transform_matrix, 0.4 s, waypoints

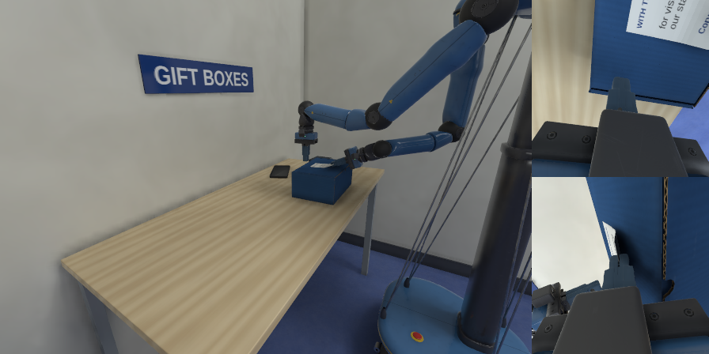R 528 -7 149, 92 2 -39, -39 0 -92, 0. L 631 95 188, 0 0 -100, -100 -2 0, 0. Base. Camera 156 1139 471, 53 -79 -31, -83 -55 -4
right matrix: 0.017 -0.390 0.921 0.528 -1.000 -0.003 0.017 -0.007 -0.004 -0.921 -0.390 0.149; gripper: 0.000
left matrix: 0.021 -1.000 0.001 0.631 -1.000 -0.021 -0.001 0.095 0.001 -0.001 -1.000 0.188; gripper: 0.000
base: 0.000 0.000 0.000

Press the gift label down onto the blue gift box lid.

right matrix: 0.010 -0.399 0.917 0.529 -1.000 -0.007 0.008 -0.007 0.003 -0.917 -0.399 0.149; gripper: 0.004
left matrix: 0.021 -1.000 0.000 0.628 -1.000 -0.021 -0.001 0.075 0.001 0.000 -1.000 0.183
base: 0.000 0.000 -0.001
